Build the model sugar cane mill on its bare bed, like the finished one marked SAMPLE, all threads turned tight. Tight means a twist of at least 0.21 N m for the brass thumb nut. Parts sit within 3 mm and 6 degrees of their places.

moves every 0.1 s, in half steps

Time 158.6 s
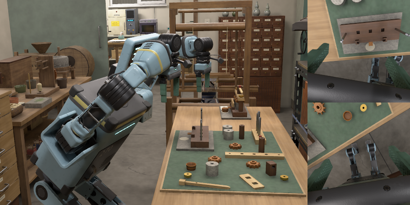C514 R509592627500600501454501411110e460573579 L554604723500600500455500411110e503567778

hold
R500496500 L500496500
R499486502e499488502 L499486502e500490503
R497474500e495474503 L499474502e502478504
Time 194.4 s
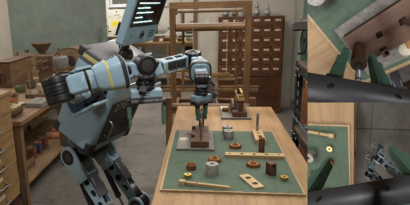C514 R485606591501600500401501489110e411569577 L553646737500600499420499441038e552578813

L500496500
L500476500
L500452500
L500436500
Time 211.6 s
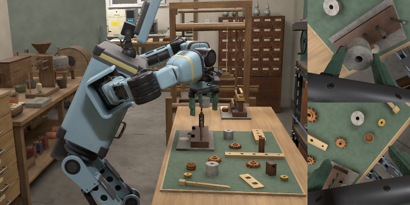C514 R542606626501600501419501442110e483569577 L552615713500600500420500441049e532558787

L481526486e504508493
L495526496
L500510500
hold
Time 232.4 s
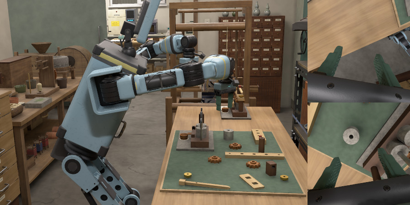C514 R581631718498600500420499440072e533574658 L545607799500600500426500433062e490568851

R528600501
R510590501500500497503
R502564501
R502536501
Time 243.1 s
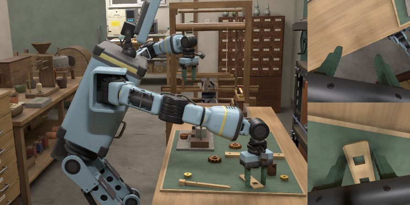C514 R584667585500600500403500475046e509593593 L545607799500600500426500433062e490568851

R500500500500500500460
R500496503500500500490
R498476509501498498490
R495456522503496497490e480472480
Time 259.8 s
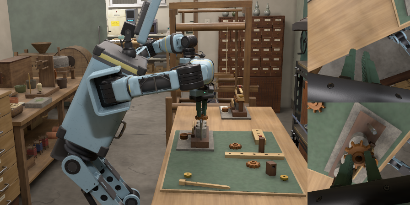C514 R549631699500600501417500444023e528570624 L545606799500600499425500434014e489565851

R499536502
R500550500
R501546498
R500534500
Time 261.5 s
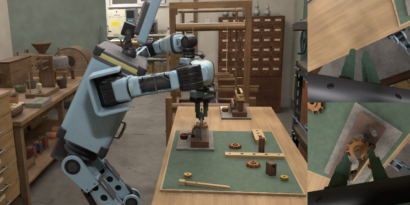C514 R549629699500600501417500444036e527569624 L545607799500600499425499434014e489565851

R536460446500506500500
R548498425500508500503
R552526418500508500500
R551540420500508500504
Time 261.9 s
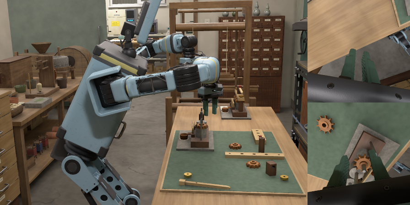C514 R558627684500600501414500449039e523570615 L545606799500600499425500434014e489565851

R551544422500510500500
R551544422500510500500e485518469
R552544421500508500500e485520471
R549542421498508499503e488522477
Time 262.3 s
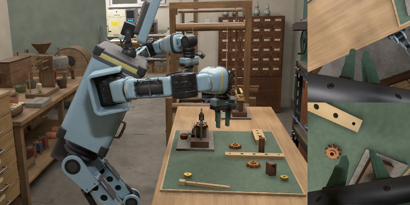C514 R570637667500600501411500455041e520575607 L545606799500600499425500434014e489565851

R549544421498508499500
R551542422500508500500
R552542421500508500500
R552544421498510499503
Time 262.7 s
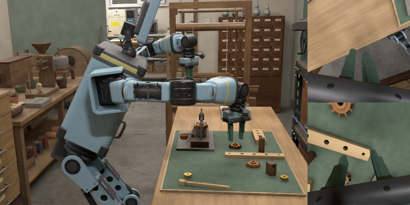C514 R581646649499600501408500460044e519581604 L545606799500600499425500434014e489565851

R552542421498510499500
R547538430501508498500
R540532442501506498500
R528522458498504499500
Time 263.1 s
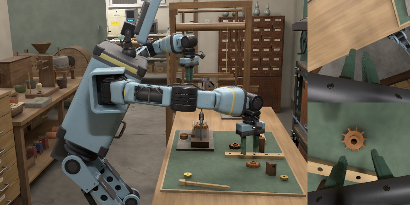C514 R591655633500600501406500466047e520587606 L545606799500600499425500434014e489565851

R517512477
R507506492
R501502498
hold
hold
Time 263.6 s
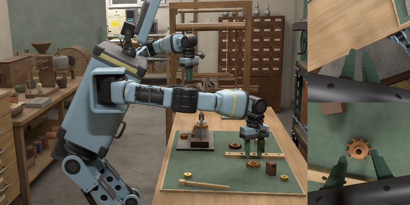C514 R593657630500600500406500467047e521588607 L545606799500600499425500434014e489565851

R500518500
R500534500
R500534500
R501522498
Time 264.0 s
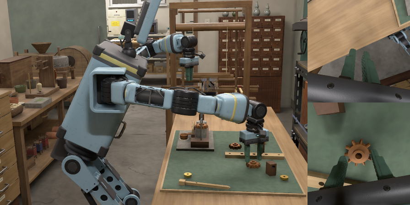C514 R593662630500600500406500467047e521591607 L545607799500600499425500434014e489565851

R500512500
hold
R500500500
R500500500500500500460
R500500500500500500460
R500500500500500500460
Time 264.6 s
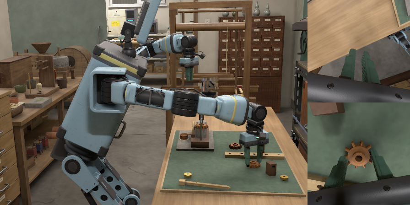C514 R593664630500600500406500467047e521591608 L545606799500600499425500434014e489565851

hold
hold
R500500500500500500467
hold
hold
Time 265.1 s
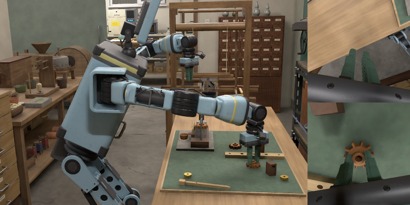C514 R593664630500600500406500467023e521591608 L545606799500600499425500434014e489565851

R499496502
R496476507
R490456518
R476452543500502500500
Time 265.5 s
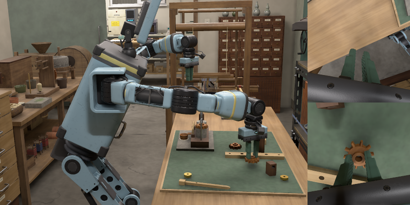C514 R592657633500600500405500467023e520589606 L545606799500600499425500434014e489565851

R463456568e494464492
R458456580
R458456583502502501500
R458460580
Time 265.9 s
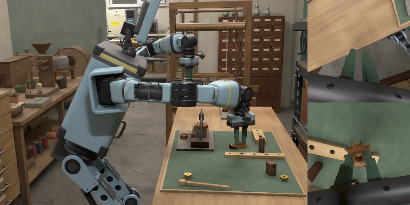C514 R582648651500600500405500469023e520582606 L545607799500600499425499434014e489565851

R458458580
R456456581500502500500
R456456581
R459458581502502501500
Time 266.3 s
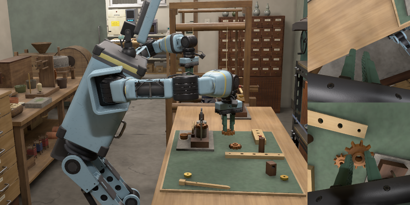C514 R573638668501600500405501470023e522577609 L545606799500600499425500434014e489565851

R459458581
R459458581e514468536
R458458580500502500500
R458456580
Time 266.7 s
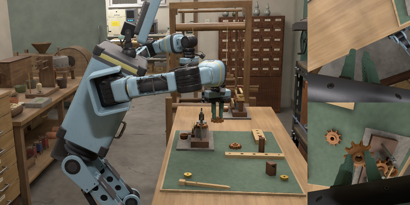C514 R564629686500600501404501471023e525571617 L545607799500600499425500434014e489565851

R458456580
R458458583500502500500
R459460581
R460474577
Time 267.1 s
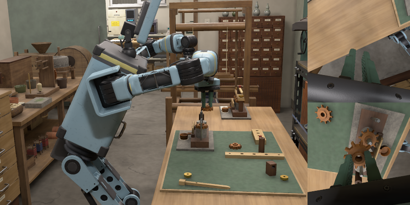C514 R554620704500600501404501472023e528565629 L545606799500600499425500434014e489565851

R463490571
R476514546502502501500e507498532
R492530519
R499524502500500500500
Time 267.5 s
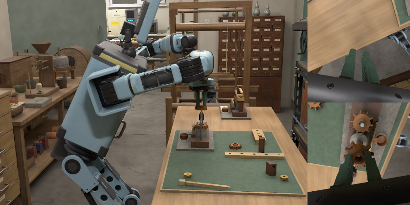C514 R550623712500600501404500473023e530564637 L545606799500600499425500434014e489565851

R500510500
hold
R500500500
hold
R501506498
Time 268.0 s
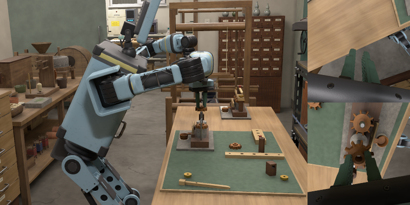C514 R550623712500600501404500473023e530565637 L545607799500600499425500434014e489565851

R501510498
R500514500
R500518500
R500530500
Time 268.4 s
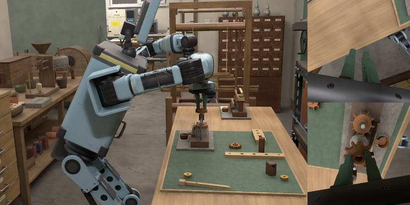C514 R550626712500600501404500473023e530567637 L545606799500600499425500434014e489565851

R500544500
R500554500
R500556500
R500546500
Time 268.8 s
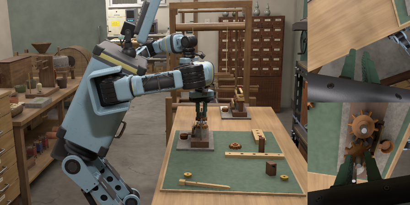C514 R550637712500600501404500473023e532573637 L545606799500600499425500434014e489565851

R500530500
R500514500
hold
R500502500
hold
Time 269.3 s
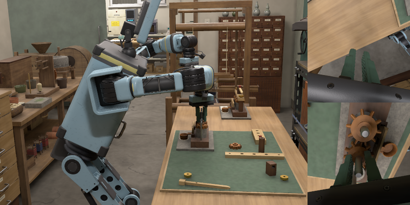C514 R550641712500600501404500473023e532575637 L545606799500600499425500434014e489565851

R500502500499500502513
hold
hold
hold
R500498500
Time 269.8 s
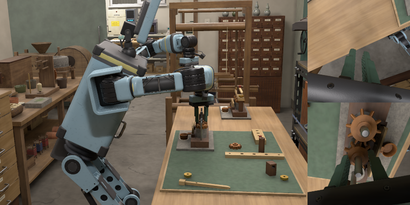C514 R550641712500600500404500473036e532575638 L545606799500600499425500434014e489565851

R500478500
R500454500
R500438500e494462498
R504434493500500500503e489458491
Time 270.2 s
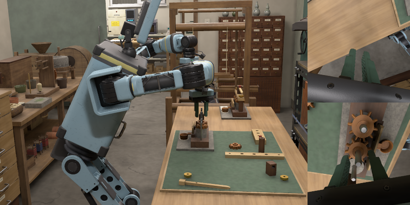C514 R550633712500600500404500473036e531570637 L545607799500600499425499434014e489565851

R517446465500498500500
R532462435
R541476419500498500500
R544480412500496500503
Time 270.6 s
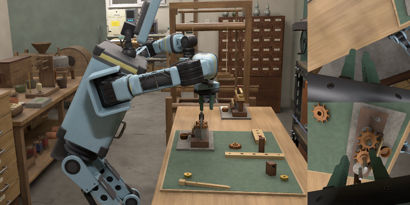C514 R556624700500600500404500472039e528566628 L545606799500600499425500434014e489565851

R544482412
R543484413500498500500
R543484413500498500500
R544484412500498500504
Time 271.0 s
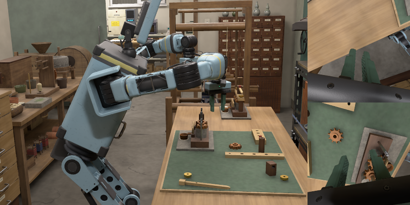C514 R566620680500600501405500470042e523567616 L545606799500600499425499434014e489565851

R545484414500498500500e480498465
R543484413500498500500e482492472
R538484422498498499500e486496477
R533488434498498499500
